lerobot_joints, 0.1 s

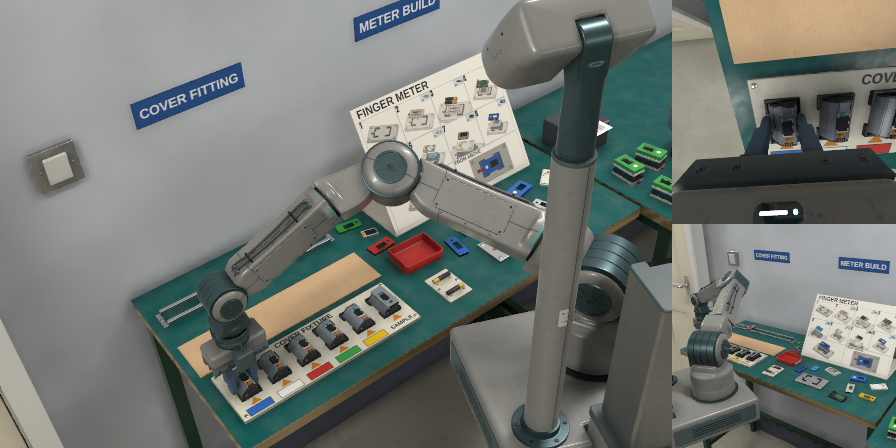R joints -47 69 55 75 -58 65 -95, 212 605 23, 1 0 -100, 40 -92 0, 34. Torso joints 530. Base. Camera -796 545 1174, 77 -11 -63, -21 -98 -8
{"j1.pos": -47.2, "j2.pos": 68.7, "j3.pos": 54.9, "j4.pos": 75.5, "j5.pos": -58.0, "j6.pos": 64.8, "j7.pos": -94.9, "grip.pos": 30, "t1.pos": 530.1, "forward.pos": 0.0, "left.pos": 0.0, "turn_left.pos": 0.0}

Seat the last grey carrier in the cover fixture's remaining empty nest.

{"j1.pos": -47.3, "j2.pos": 68.8, "j3.pos": 54.8, "j4.pos": 75.4, "j5.pos": -58.0, "j6.pos": 64.8, "j7.pos": -94.9, "grip.pos": 42, "t1.pos": 530.0, "forward.pos": -0.2, "left.pos": 0.0, "turn_left.pos": 0.0}
